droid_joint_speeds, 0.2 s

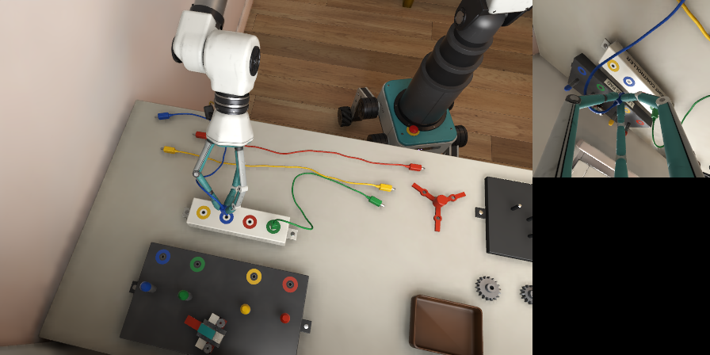R joints 71 112 -83 92 -76 34 68, 464 -721 873, 60 -18 -78, 10 98 -15, 7, tips 0 -12 198, 5 3 197, -11 6 199. Torso joints 256. Base. Camera 690 -656 1556, -38 3 -93, 11 99 -1

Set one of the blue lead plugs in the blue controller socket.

[-0.18, -0.09, 0.24, 0.04, -0.49, 0.20, 0.11, 1.00, 0.000, 0.005, 0.004, -0.019, -0.010, -0.008, 0.010, 0.023, 0.005, 0.000, 0.000, 0.000, 0.00]
